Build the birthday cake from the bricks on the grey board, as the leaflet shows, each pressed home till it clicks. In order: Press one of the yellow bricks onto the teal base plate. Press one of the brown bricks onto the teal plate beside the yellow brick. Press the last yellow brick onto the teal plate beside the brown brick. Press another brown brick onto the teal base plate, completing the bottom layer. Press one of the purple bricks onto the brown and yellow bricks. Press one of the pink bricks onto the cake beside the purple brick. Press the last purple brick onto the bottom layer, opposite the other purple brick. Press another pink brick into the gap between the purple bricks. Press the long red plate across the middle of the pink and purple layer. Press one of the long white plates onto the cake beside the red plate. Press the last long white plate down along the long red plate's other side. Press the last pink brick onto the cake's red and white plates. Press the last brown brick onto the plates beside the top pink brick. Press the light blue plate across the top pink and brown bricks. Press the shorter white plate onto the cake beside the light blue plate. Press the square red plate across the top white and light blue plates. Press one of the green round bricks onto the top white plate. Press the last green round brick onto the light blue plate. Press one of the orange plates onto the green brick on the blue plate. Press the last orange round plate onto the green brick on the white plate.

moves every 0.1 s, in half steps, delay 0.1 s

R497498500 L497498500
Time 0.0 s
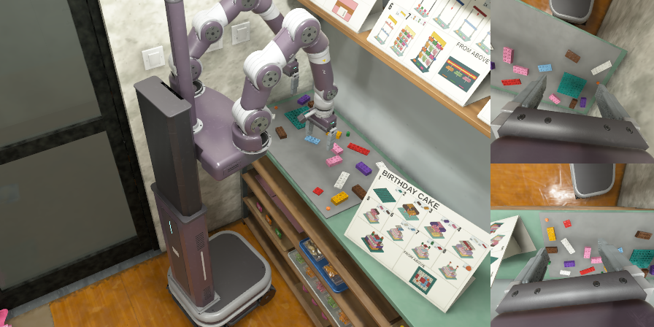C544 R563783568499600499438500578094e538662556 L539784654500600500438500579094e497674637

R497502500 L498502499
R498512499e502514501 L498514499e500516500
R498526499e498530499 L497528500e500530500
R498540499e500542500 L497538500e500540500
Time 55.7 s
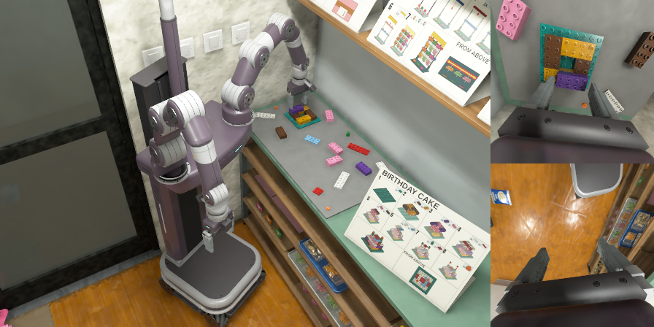C544 R473816486499600501562500578094e456695507 L559832685500600500411500454066e533715658

L557506404500498500500
L560510395498496499500
L562510391498496499500
L560510395498496499500
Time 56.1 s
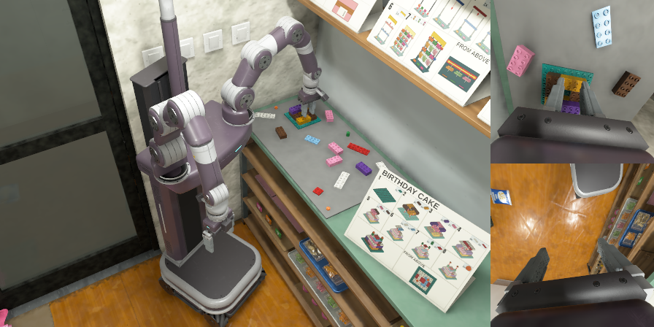C544 R473816486499600501562500578094e456695507 L570832666500600501412500452032e541714647

L563510394
L561510393499496497500
L560510395
L555510404498498499500
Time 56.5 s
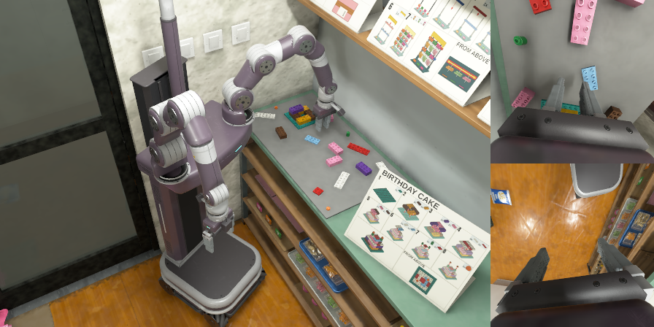C544 R473816486499600501562500578094e456695507 L584835643499600501413500450032e550717632

L548510414496498498500
L537510435497498497500
L525510456499498497500
L514508477
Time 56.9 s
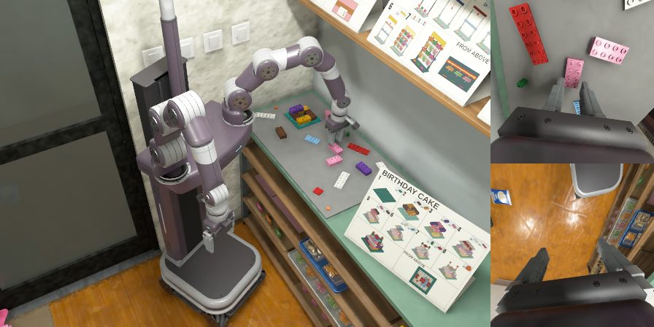C544 R473816486499600501562500578094e456695507 L594837625500600501414500449032e556721621

L503506493
hold
hold
hold
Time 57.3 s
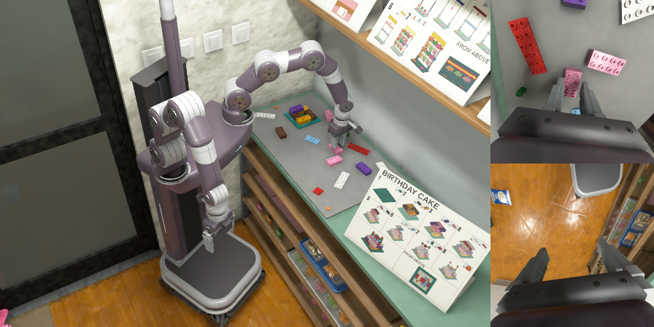C544 R473816486499600501562500578094e456695507 L596839622500600500414500448032e557723619

L495506507
L493514512
L494514510
L496510505
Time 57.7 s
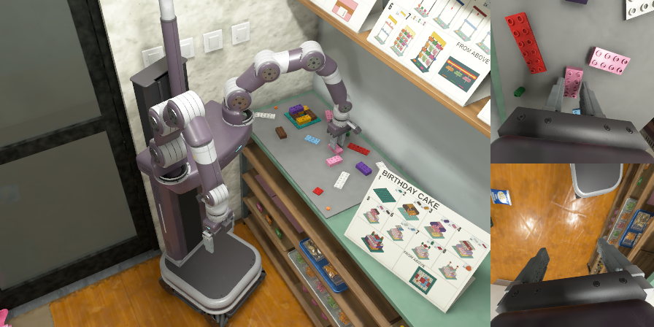C544 R473816486499600501562500578094e456695507 L595841624500600500414500448032e558724620

L497506501
L498504499500500500495
L498502499
L498502499
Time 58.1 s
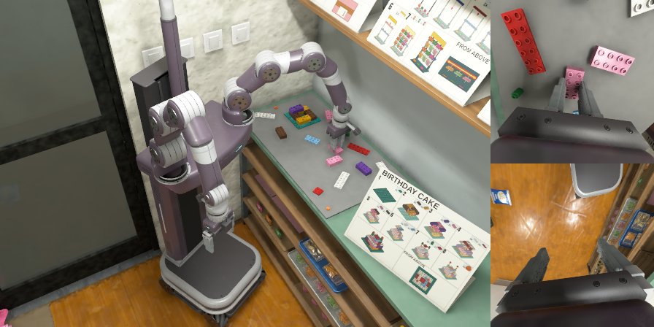C544 R473816486499600501562500578094e456695507 L595843624500600500414500448027e558726620

hold
L496500500500500500487
hold
L497502501
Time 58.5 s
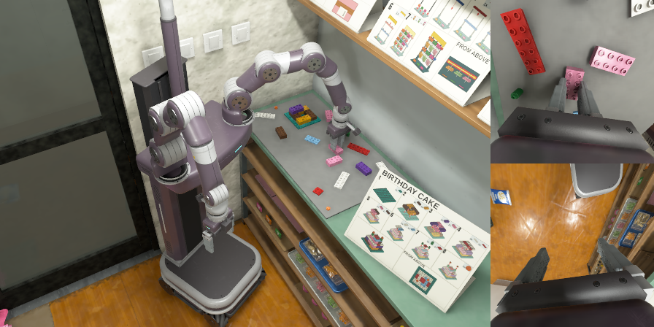C544 R473816486499600501562500578094e456695507 L595843624500600500414500448025e558726620

hold
hold
L497484501
L494468504
L482462523
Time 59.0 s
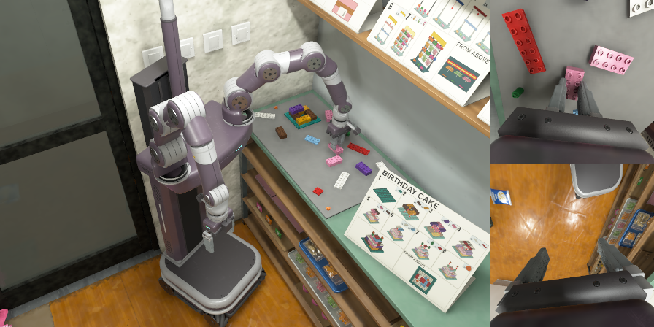C544 R473816486499600501562500578094e456695507 L595841624500600500414500448025e558725620

L465468544500502500500
Re499500502 L448476569e477466547
L436482588500504500500
L430486597
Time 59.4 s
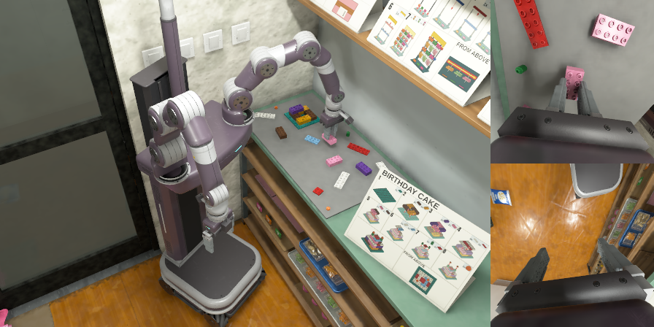C544 R473816486499600501562500578094e456695508 L587835636501600500414500449025e553718626

L427486598501504503500
L428484596501504503500
L428482596502504501500
L433482589504504502500
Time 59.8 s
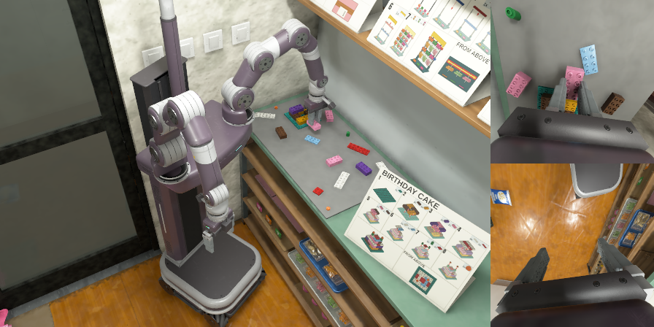C544 R473816486499600501562500578094e456695508 L571832659501600499412501453025e542712644

L440484579
L456486560501502503500
L470490542
L485496522
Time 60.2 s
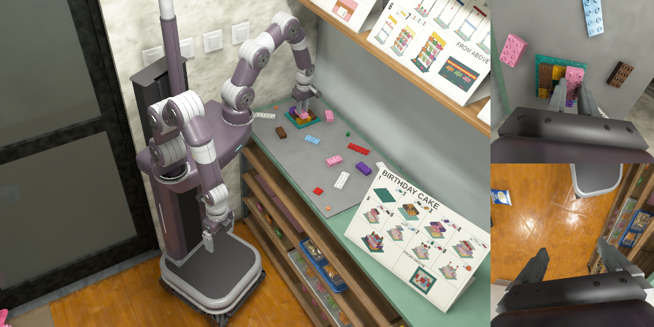C544 R473816486499600501562500578094e456695508 L561829672500600499411500454025e536710650

L493502506
hold
L499500497
hold
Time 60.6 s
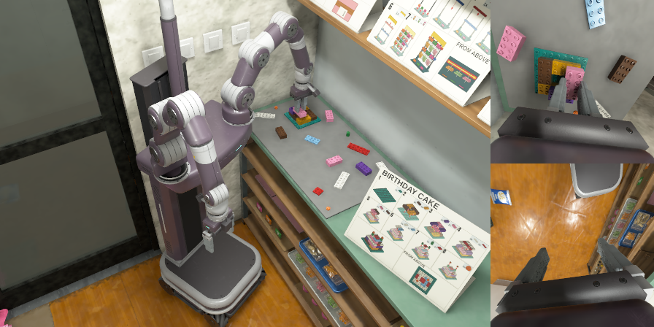C544 R473816486499600501562500578094e456695508 L560829673500600500411500454025e534711652

hold
L497504501
L499510502
L500516500
L498520499
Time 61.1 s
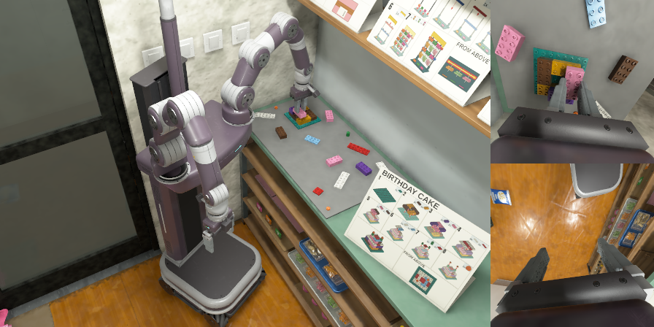C544 R473816486499600501562500578094e456695508 L560831674500600500411500454025e535712652

L497518501501500498500
L496512505
L497508503
L497504501
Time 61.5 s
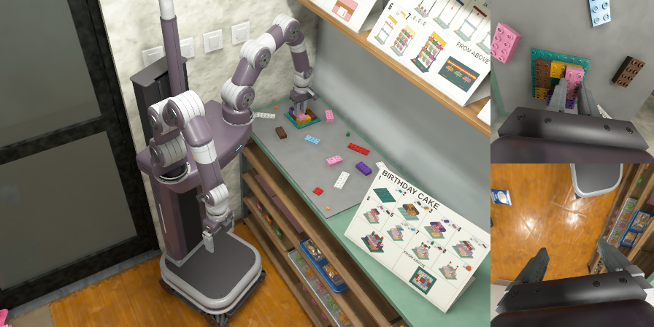C544 R473816486499600501562500578094e456695508 L560835674500600500411500454025e536715654

L498502499
hold
hold
L498508499
L498518499
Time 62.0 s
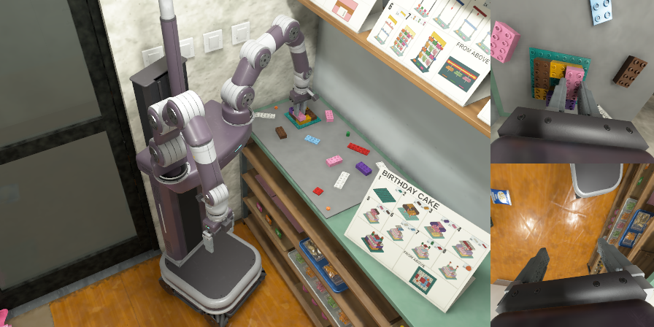C544 R473816486499600501562500578094e456695508 L560836674500600500411500454025e537715654

L498524499
L498530499
hold
hold
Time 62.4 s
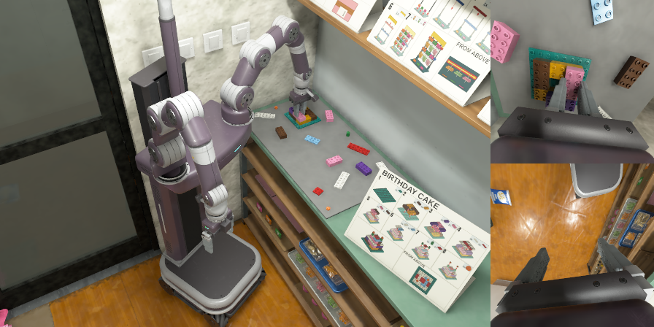C544 R473817485499600501562500578094e456695507 L560837674501600500411501454025e537717655

hold
L498512499
L498500499499500502510
L498498499499500502509
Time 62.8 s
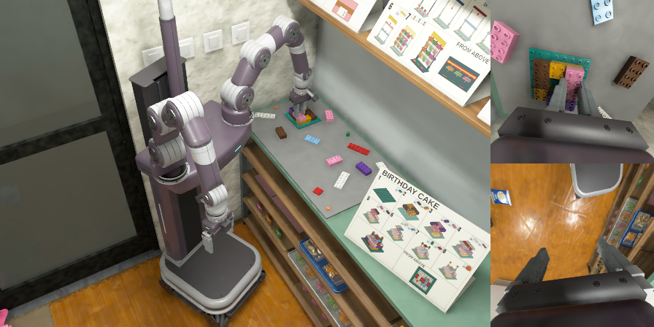C544 R473817486499600501562500578094e456695507 L560837674501600500411501454025e537716655

hold
hold
hold
hold
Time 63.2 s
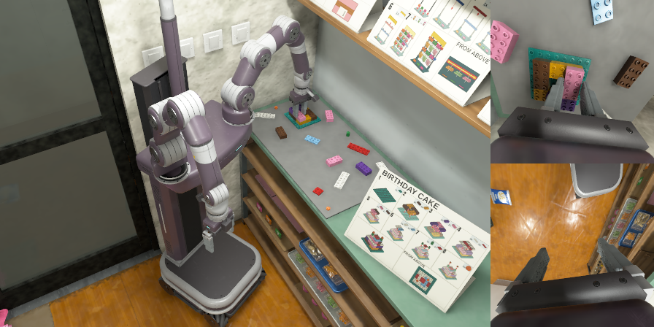C544 R473816486499600501562500578094e456695508 L560837674500600500411500454034e537716654

hold
L498480499
L502464496
L514468476
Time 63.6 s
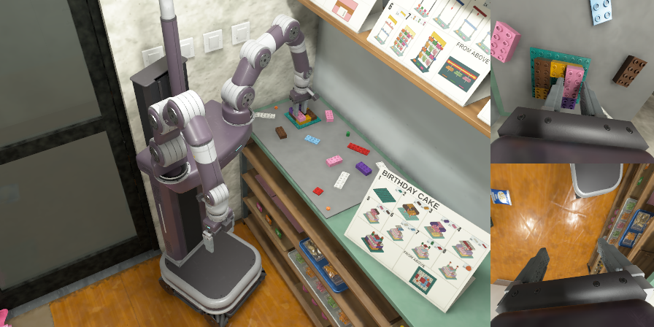C544 R473816486499600501562500578094e456695508 L560834675500600500411500454034e536715654

L532482453500498500497
L551496428
L565504410498498499500
L569508401
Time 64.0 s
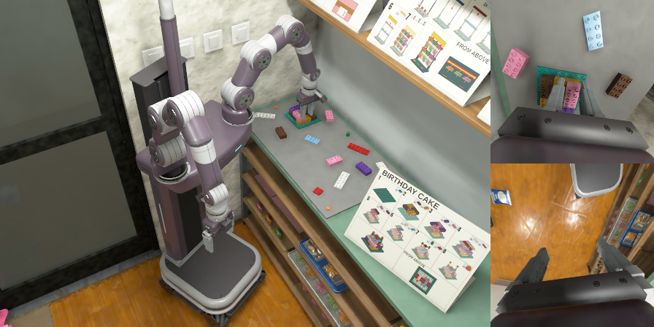C544 R473816486499600501562500578094e456695508 L569831663499600501412500453031e539712647

L569508401499498497500
L569506401499496497500
L571506400
L570508399498498499500
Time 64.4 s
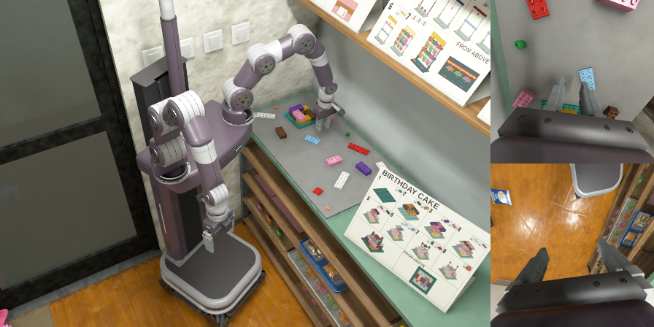C544 R473816486499600501562500578094e456695508 L584833642500600501413500451031e549715633

L571508400498496499500
L571506400
L569506401497498497500
L569506401497496497500
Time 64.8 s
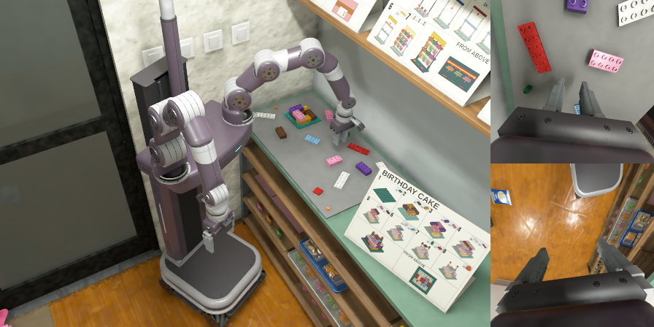C544 R473816486499600501562500578094e456695508 L599835620499600501414500450031e557721619

L570506403
L562508411
L557508420498498499500
L543506438
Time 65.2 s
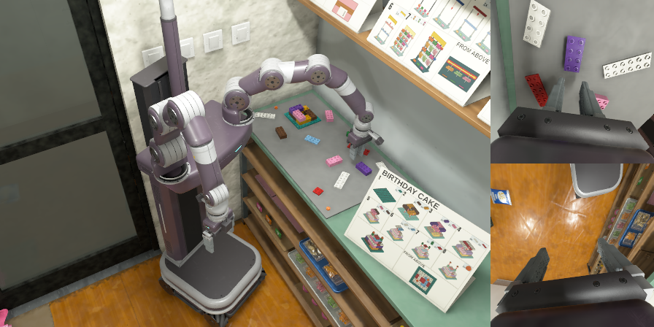C544 R473816486499600501562500578094e456695508 L613837600499600501415500448031e562730607

L527506459499498497500
L515506480
L505506493
hold
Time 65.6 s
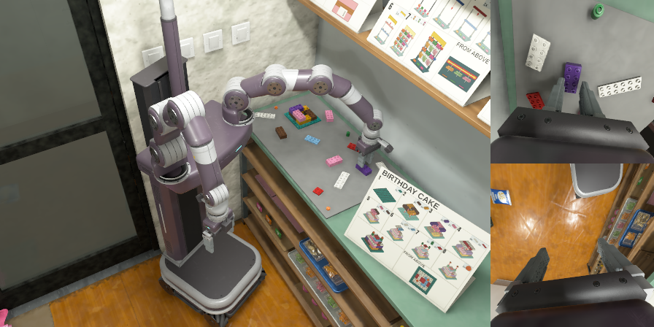C544 R473816486499600501562500578094e456695508 L619838593500600501415500447031e565737601

hold
hold
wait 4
L499506502500498500500
L501514503500496500500
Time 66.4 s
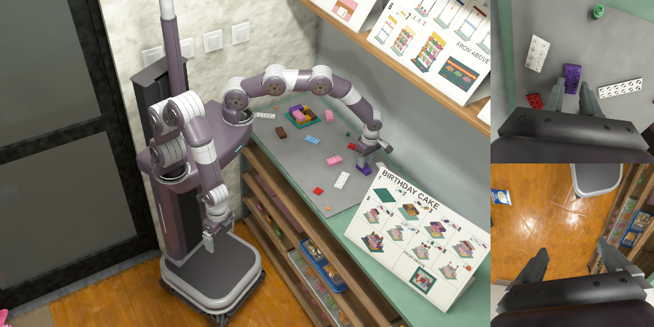C544 R473816486499600501562500578094e456695508 L619839592500600500415500447031e565738601

L501514503
L499510502
L497506501
L497502501500500500496
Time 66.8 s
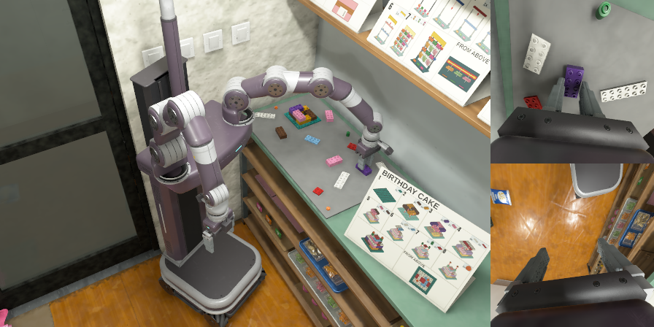C544 R473816486499600501562500578094e456695508 L620842593500600500416500445031e566741601

L497502501
L498502499
L498502499
hold
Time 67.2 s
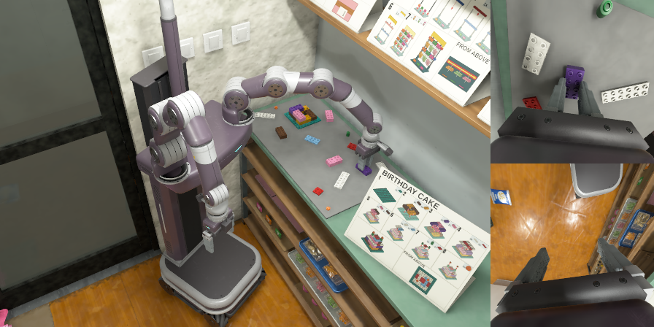C544 R473816486499600501562500578094e456695508 L620843593500600500416500445027e566742602

L497500501500500500487
hold
hold
hold
L497482501501500498490
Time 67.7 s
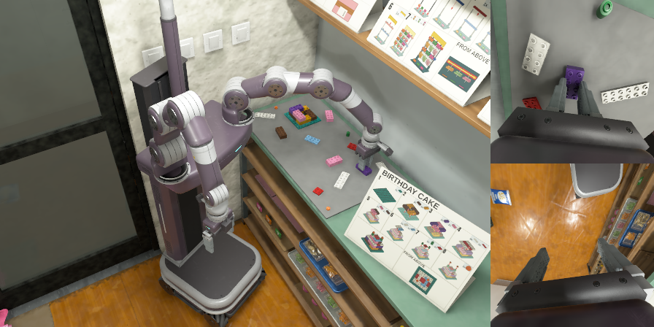C544 R473816486499600501562500578094e456695508 L620843593500600500416500445025e566742602

L496466505501502498500
L485462522500514500500
L469470548499528502500
L456478575500540500500
